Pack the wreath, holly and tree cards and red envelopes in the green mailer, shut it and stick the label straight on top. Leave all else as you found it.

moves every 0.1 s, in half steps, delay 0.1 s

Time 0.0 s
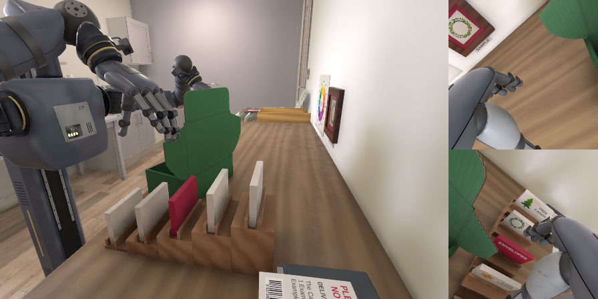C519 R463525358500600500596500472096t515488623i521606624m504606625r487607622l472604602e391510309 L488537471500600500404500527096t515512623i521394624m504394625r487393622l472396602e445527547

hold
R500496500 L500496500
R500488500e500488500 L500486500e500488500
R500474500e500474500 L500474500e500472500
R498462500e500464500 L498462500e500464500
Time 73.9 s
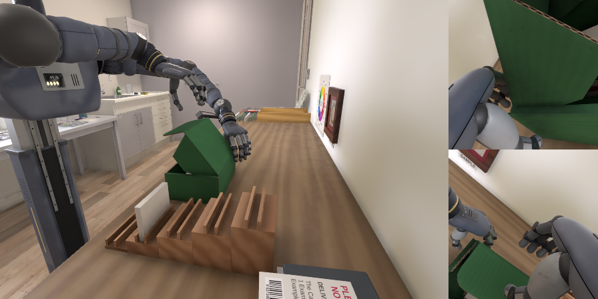C519 R476520425523597497596477484056t515511624i521582625m504582625r487582621l473585609e421483352 L509568434509595470471531591056t515489624i521418625m504418625r488418622l472415609e461493529

hold
hold
R503516501 L499500503
R507532502 L498500505500498500500
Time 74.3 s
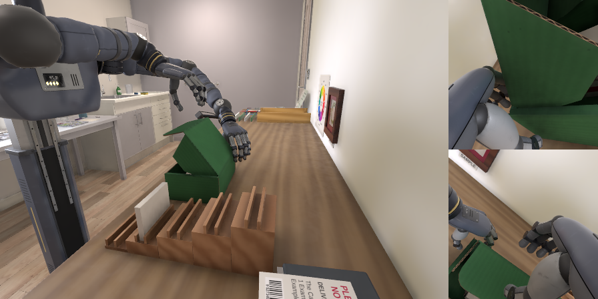C519 R477521425523597497596477485056t515511624i521582625m504582625r487582621l473585609e421484352 L509568434509595470471531591056t515489624i521418625m504418625r488418622l472415609e461493529

R509544501 L497500508
R509546501500498500500 L497500508500498500500
R505546502499498498500
R501542502500500496500
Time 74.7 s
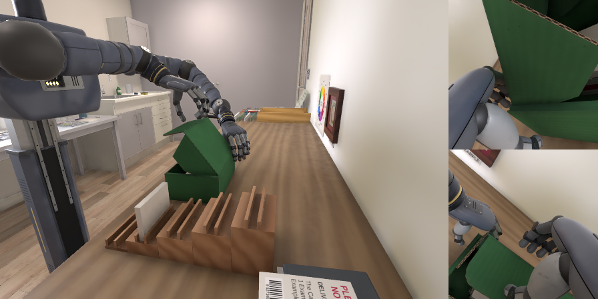C519 R479531425523597497596477486056t515511624i521582625m504582625r487582621l473585609e421490352 L509568435510595471470531590056t515489624i521417625m504418625r488418622l472415609e460493530

R498540501500500494500e497516499
R498538501500500494500
R502538499499500492500t500500501
R506538500499500492500t500501501
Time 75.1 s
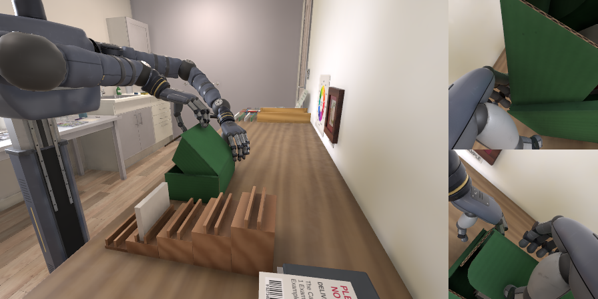C519 R479539426527596496595472486057t515510624i521582625m504582625r487582621l473585609e421494352 L509568435510595471470531590056t515489624i521417625m504418625r488418622l472415609e460493530

R509538496499500492500
R509538496498500494500
R507538497499500496500
R506538500t500503500e498518505 Li500501500
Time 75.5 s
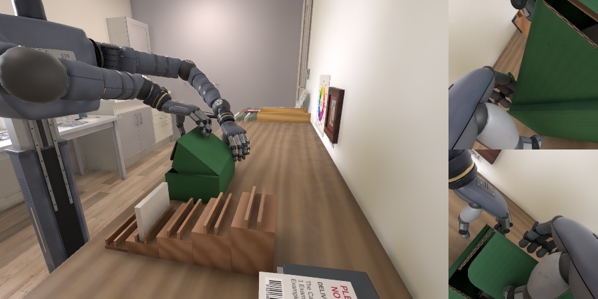C519 R480547425531595495594468486058t515510625i521582625m504582625r487582621l473585609e420499353 L509568435510595471470531590056t515489624i521417625m504418625r488418622l472415609e460493530

R504536499501500497500e497516503
R500532500500500500500t500498500i500505500m500506500r500506500l500506500e497516503
R494522500502500510500t500490500i500514500m500513500r500513500l500509499e499508503 Li501501500
R488514502504500520500t500489500i500515500m500514501e501500502
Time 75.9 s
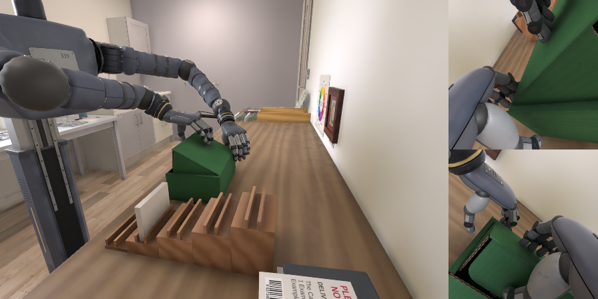C519 R480553425529595496594470486069t515505625i521589625m504589625r487589622l472591609e419502354 L509568435510595471470531590056t515489624i520417625m504418625r488418622l472415609e460493530

R490510502505500530500t500491499i500511499m500510500l500505498e503494501
R490510502506500536500t500497499i500503499m500503500e503492503
R494512502504500537500t500501500
R494514502506500536500i500498501m500498501
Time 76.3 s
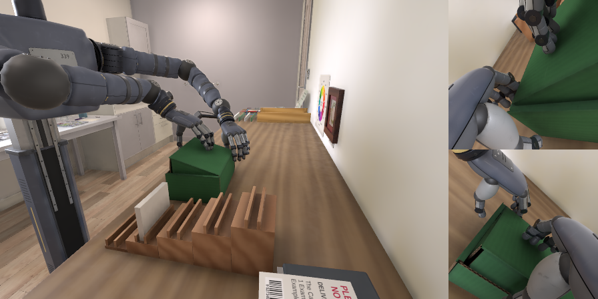C519 R477555426507600499599493485086t515498624i521598624m504599625r487595621l472596607e420500354 L509568435510595471470531590056t515489624i521418625m504418625r488418622l472415609e460493530

R494520500505500530500i500496501m500496501
R494520500504498522500
R496512501m499495500
R494512502500500506500
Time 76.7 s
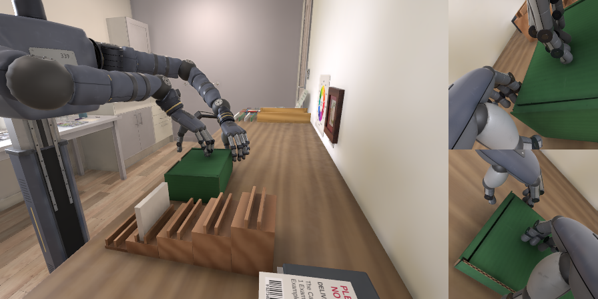C519 R476557426492600502599508486082t515499624i521595625m504598624r487595621l472596607e420501355 L508568435510595470470531590056t515489624i521418625m504418625r488418622l472415609e460493530

Rm500494501
R497512499m500495502
Rm500494502
hold
R499502498t500508500i500492500m500490501r500491500l500495502 L507494506t500495500i500505500m500505500r500505500l500504500
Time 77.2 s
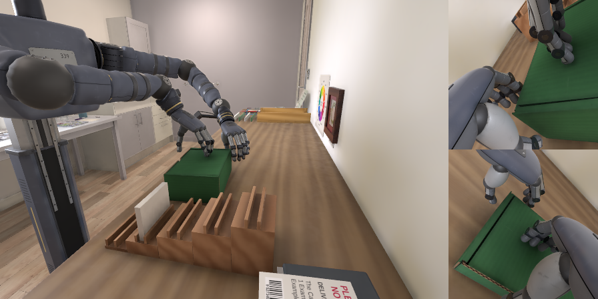C519 R476557426492600502599508485081t515499624i521594625m504596625r487595621l472596607e420501356 L508568435510595470470531590056t515489624i521418625m504418625r488418622l472415609e460493530

R505482496t500511500i500488500m500487501r500487500l500491503 L513486516
R514460482501500502500t500511500i500488500m500488500r500488500l500491502 L518476525t500495500i500505500m500505500r500505500l500504500
R521444460500500496500t500510500i500488500m500488500r500488500l500487501e497464469 L518470530t500496500i500505500m500505500r500505500l500504500
R519452428498500490500t500510500i500488500m500488500r500488500l500489500 L509462533502496499500t500496500i500505500m500505500r500505500l500504500
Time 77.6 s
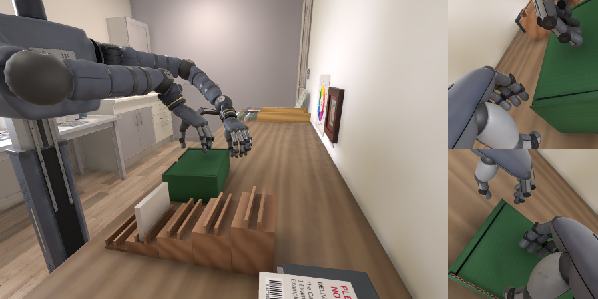C519 R479550422492600502599508485053t515512625i521579626m504580626r487580621l472583610e420497352 L512564440510595470470531590044t515483624i521425625m504424625r488424622l473421609e459491533

R516472393498500484500t500510500i500490500m500490500r500490500l500490500 L491452531503490501500t500496500i500505500m500505500r500506500l500504500
R512488371498502479500t500509500r500495500l500497500 L477446528503486503500t500496500i500505500m500505500r500506500l500504500
R509494363497502480500t500501499r500498500l500496500e436494402 L468446523506484504500t500496500i500505500m500505500r500506500l500504500
R509494363496500480500t501505499i500495499m500497499e430492409 L463452514504484505500t500496500i500505500m500505500r500506500l500504500e480438521
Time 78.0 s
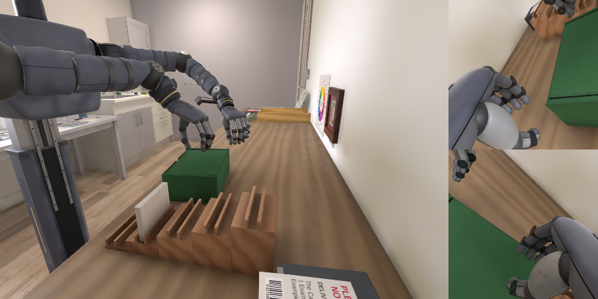C519 R482546396505600500599495484033t515522624i521570625m504570626r487570621l472574610e410495333 L508553446511596474461528588032t515478624i521431625m504431625r488432622l473426609e454479539

R512492365496500478500t500501500i500499500m500499500e424496416 L460462501499486509500t500496500i500505500m500505500r500506500l500504500e484454515
R512496365496500478500t500505500i500498500m500499500e419500424 L457478484497488514500t500496500i500505500m500505500r500506500l500504500e498452494
R514496364496502480500t500501500i500502500m500501500e421500434 L464490473494492517500t500496500i500505500m500505500r500506500l500505500e514450475
R513496362498502479500e420502443 L471500470493496516500t500496500i500506500m500505500r500506500l500505500e516468475
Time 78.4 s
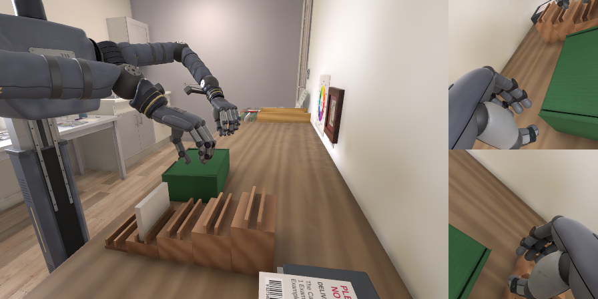C519 R486545367521598497597479485028t515525624i521567625m504569625r487570621l472572610e393494317 L499547444505596472452526584021t515473624i521438626m504438625r488439622l473431610e453468539

R513494362498500477500e424502452 L477506473494498513500t500495500i500506500m500505500r500506500l500505500
R512496365496500478500e427502460 L485506482495498508500t500495500i500506500m500505500r500506500l500506500
R511496367496502480500 L493504492t499495500i500506500m500505500r500506499l500506500
R512494365496502480500 Lt499495500i500506500m500505500l500506500
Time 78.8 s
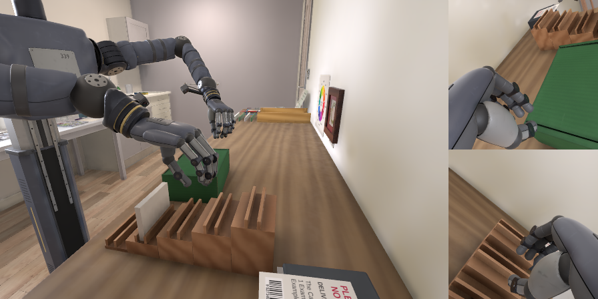C519 R489544338536593495592464485030t515525624i521569625m504569625r487570621l472572610e378494308 L496548440499595469449526582008t515468624i521445626m504444626r488447622l473439610e456467536

R511494363496502478500 Lt500495500m500506500r500502500l500506500
R518506371497502475500 Lt500495500l500506500
R527522387495500472500 Lt500495500l500505500
R536542415495500470500 L501500502t500495500
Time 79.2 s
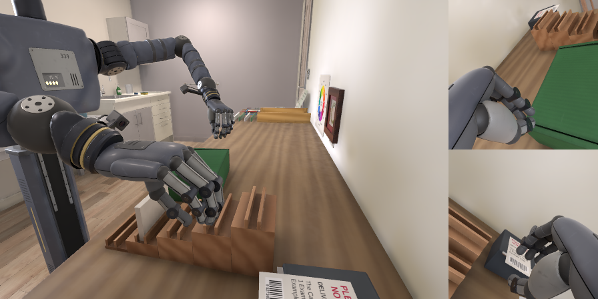C519 R494544310552585492584447486030t515525624i521569625m504570625r487570621l472572610e370500306 L496548440499595469449526582000t515462625i521449626m504450626r488449622l473446610e456467535

R543560449495500470500 Lt500498499i500502499
R542566475495500472500 Lt501494498i499504498m500501499
R532560488496502478500 Lt501493497i499505498m500502498
R521546494498502484500 Lt500496499i500503499m500501499
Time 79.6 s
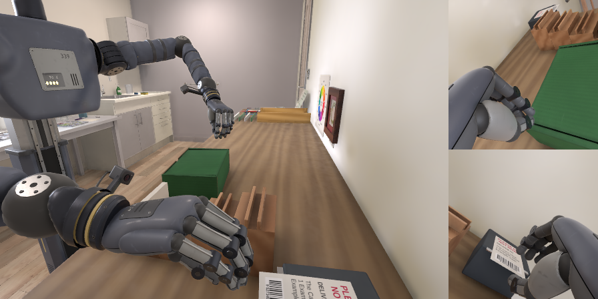C519 R502556302567573489573432488030t515525624i521569625m504570625r487570621l472572610e375524318 L496548440499595469449526582000t515459624i521449625m504450625r488449622l473447610e456467536

R511524500 Li500503499
hold
R501498502499502498500
hold
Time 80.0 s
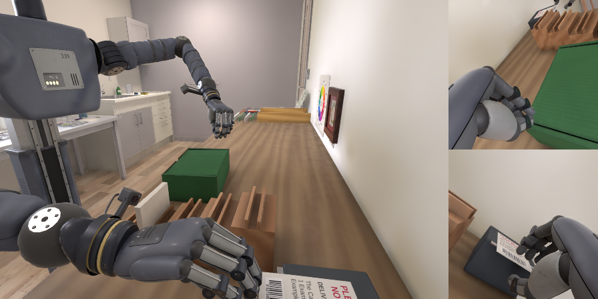C519 R503560301570571488570429488030t515525624i521569625m504570625r487570621l472572610e376530323 L496548440499595469449526582000t515459624i521449625m504450625r488449622l473447610e456467536

hold
hold
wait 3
R514502499t500503500i500497500m500497500r500497500l500497500
R526506496i500499500m500499500
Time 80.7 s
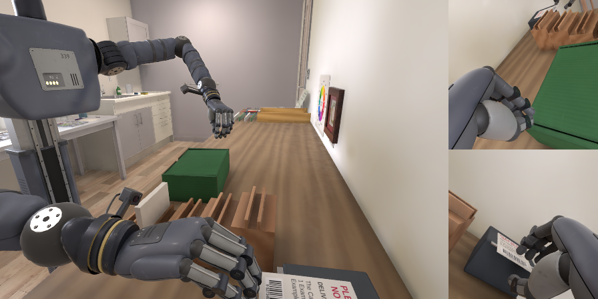C519 R504560301570571488569429488029t515525624i521569625m504569625r487570621l472572610e377530324 L496548440499595469449526582000t515459624i521449625m504450625r488449622l473447610e456467536

R533506496t500501500i500498500m500498500
R535504495t500502500r500495500l500495500
R530502495t500506499i500497500m500498500
R524500495t500503500i500496500m500495500r500495500l501494500
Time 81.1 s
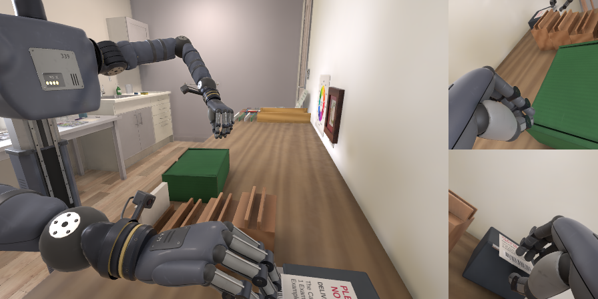C519 R511561301570571488569429488024t515528624i521567625m504567625r487565622l472567610e387528329 L496548440499595469449526582000t515459624i521449625m504450625r488449622l473447610e456467536

R512500498t500502500i500496500r500495500l501494500
Rt500502501i500496500m500495500r500495500l500494500
R500500500i500496500m500495500r500495500l500494500
Rt500503500i500496500m500495500r500495500l500494500
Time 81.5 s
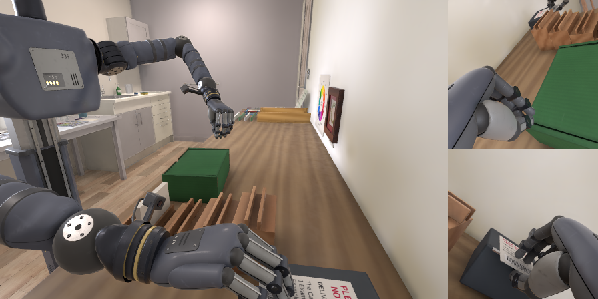C519 R513561300570571488569429488015t515532624i521561625m504561625r487559622l472559610e389527330 L496548440499595469449526582000t515459624i521449625m504450625r488449622l473447610e456467536

Rt500505500i500496500m500495500r500495500l500494500
Ri500496500m500495500r500495500
Rt499504500i500496500m500499500
Rt500502500i500495500
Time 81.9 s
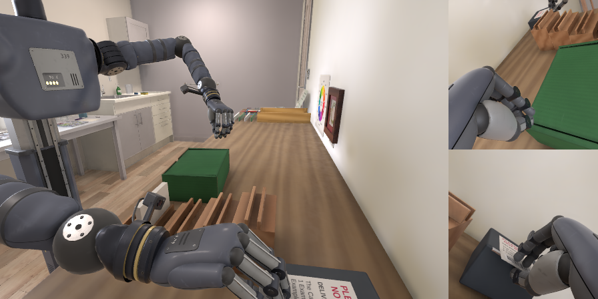C519 R513561300570570488569429488007t515535625i521556625m504557626r487553622l472553610e389527330 L496548440499595469449526582000t515459624i521449625m504450625r488449622l473447610e456467536

Rt500501499i500495500m500501499
Rt500506498i500499499m500498499
Rt501511497i500497498m500496499r501498499
Rt501510497i500498498
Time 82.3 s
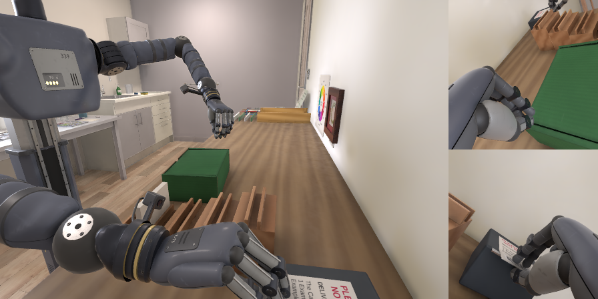C519 R513561300570570488569429488005t515535624i521555626m504556625r487553622l472552610e389527330 L496548440499595469449526582000t515459624i521449625m504450625r488449622l473447610e456467536

Rt501507498
Ri499495498r500497499
Rt501506498m501496498
Rt501507498i499494498
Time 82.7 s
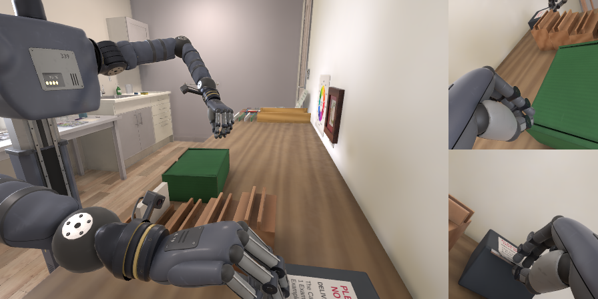C519 R513560300570570488569429488001t515539623i521555625m504555625r487553622l472552610e389527330 L496548440499595469449526582000t515459624i521449625m504450625r488449622l473447610e456467536

R499496496t501508498m501495498r501496498
R496486495501502502500t501509497i500494498m500495498
R494474496t501509497i500493498
R490462497t501509497
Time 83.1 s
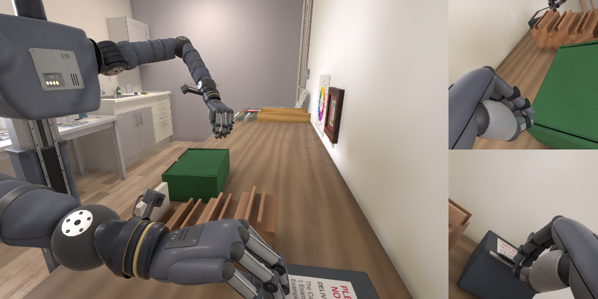C519 R513559300570571488570429488000t516541623i521554625m504554625r488551621l472552610e387526327 L496549440499595469449526582000t515459624i521449625m504450625r488449622l473447610e456467536

R485454499
R480454503i499493497r500501500
R478452504t500508497m500496498l500499500
R476448505
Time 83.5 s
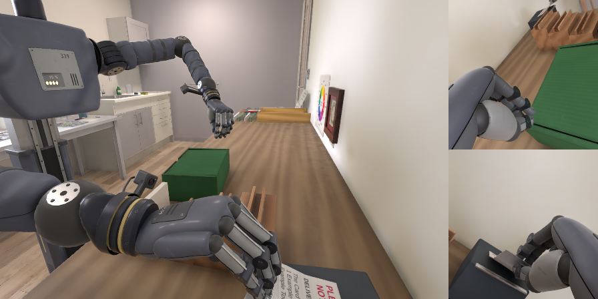C519 R510549300570571487570429487000t516542623i520553625m504553624r488550620l472552610e381520319 L496548440499595469449526582000t515459624i521449625m504450625r488449622l473447610e456467536

R480436504i500493497e474440454
R485424506e481428456
R492424518e488438468
R496438540500498500500
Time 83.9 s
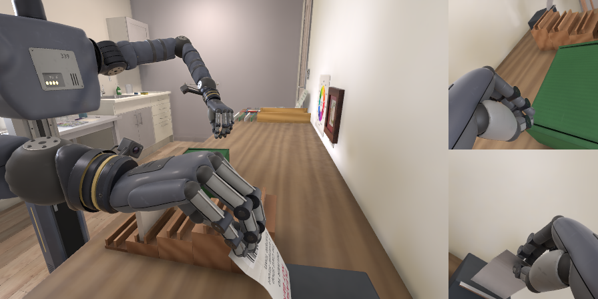C519 R506535301570570487569429487000t515542623i521553625m504553624r488551621l472551610e376508311 L496548440499595469449526582000t515459624i521449625m504450625r488449622l473447610e456467536

R500456571499498498500
R502476598500498496500 L500500500
R504486614500498494500
R505490618499500492500e519534522
